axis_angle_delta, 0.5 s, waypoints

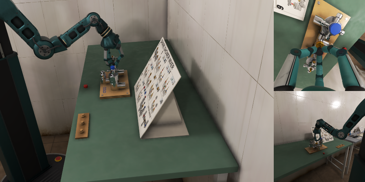R 317 409 977, 0 2 -100, -79 -62 -1, 16, tips 0 -16 151, 14 8 151, -14 8 151. Base. Camera 1234 -488 1544, -56 66 -50, 78 63 -5

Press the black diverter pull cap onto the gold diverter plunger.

position: 0.0 -0.1 -0.5; rotation: -0.81 0.58 -0.07 0.3; gripper: 1.7; thumb: 0.0 2.5 -1.5; index: -3.2 -1.9 -2.6; middle: 3.1 -1.9 -2.5
base: 0.0 0.0 0.0
